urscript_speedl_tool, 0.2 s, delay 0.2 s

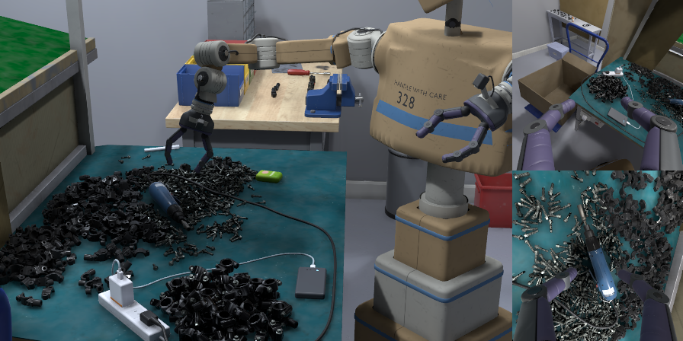R -201 733 1980, -32 93 -19, -94 -33 -5, 62, tips 0 -40 146, 0 39 147. L 340 489 1416, -84 50 -22, -39 -27 88, 70, tips 0 44 146, 0 -42 146. Camera 877, 0 36 93, 100 1 0

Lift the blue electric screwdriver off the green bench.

speedl(in_tool([-0.036, 0.027, 0.113, 0.23, -0.09, 0.05]), a=5) # right
rq_move(129) # right
set_thumb([0.000, 0.000, 0.000]) # right
set_index([0.000, 0.000, 0.000]) # right
speedl(in_tool([0.001, 0.000, 0.002, 0.00, 0.00, 0.00]), a=5) # left
rq_move(114) # left
set_thumb([0.000, 0.000, 0.000]) # left
set_index([0.000, 0.000, 0.000]) # left
